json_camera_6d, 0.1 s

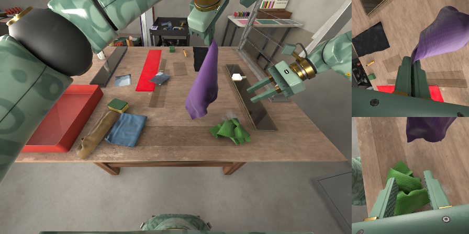R 287 -84 446, -64 41 65, 7 -81 59, 40. L 106 -248 384, 27 14 95, -56 83 4, 2. Base. Head 0 50. Camera 498, 0 -64 -77
{"right": {"position": [0.287, -0.084, 0.446], "rotation": [-0.763, -0.423, -0.488, 0.071, -0.806, 0.587], "gripper": 0.040}, "left": {"position": [0.106, -0.248, 0.384], "rotation": [0.782, 0.546, -0.302, -0.561, 0.827, 0.043], "gripper": 0.002}, "base": [0.000, 0.000, 0.000], "head": [0.002, 0.873]}

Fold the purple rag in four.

{"right": {"position": [0.287, -0.084, 0.446], "rotation": [-0.763, -0.423, -0.489, 0.071, -0.806, 0.587], "gripper": 0.040}, "left": {"position": [0.106, -0.248, 0.384], "rotation": [0.782, 0.544, -0.302, -0.559, 0.828, 0.043], "gripper": 0.000}, "base": [0.000, 0.000, 0.000], "head": [0.003, 0.873]}
